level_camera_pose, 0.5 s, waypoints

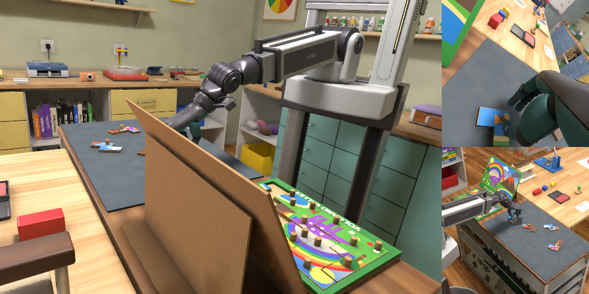R -77 306 759, 0 100 -1, -92 0 -38, 24, tips 15 28 122, 24 67 123, 6 67 122, -9 31 78, -18 32 70. Base. Camera 360, 3 34 94, 100 -9 0
R481576440500600499408500462024t500500500i500500500m500500500r500500500l500500500 B500500500

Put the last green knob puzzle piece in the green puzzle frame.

R481582440500600499408500462024m500499500r500500499
